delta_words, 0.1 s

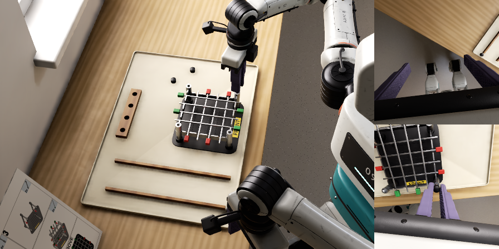R 95 1149 988, 0 100 0, 45 0 90, 15. L 86 997 420, 0 100 0, -44 0 90, 128. Camera 1260, -3 80 60, 100 4 0

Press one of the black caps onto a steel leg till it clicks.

R down 4 tipaway 0 close 15 L right 0 tipaway 0
